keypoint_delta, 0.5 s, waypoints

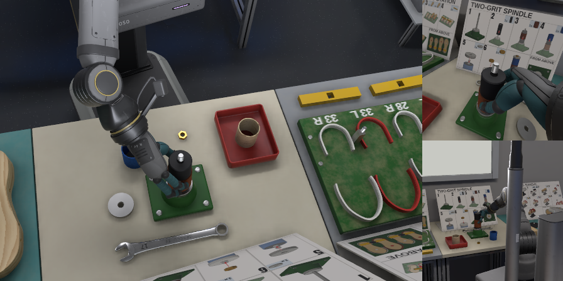R 4 723 321, 56 82 11, 19 0 -98, 39, tips 12 13 104, 18 64 105, 3 65 106. Camera 824, 8 88 47, 100 -9 0

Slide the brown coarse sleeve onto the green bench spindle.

R501509501497500509501500490t500495500i500506500m500506500
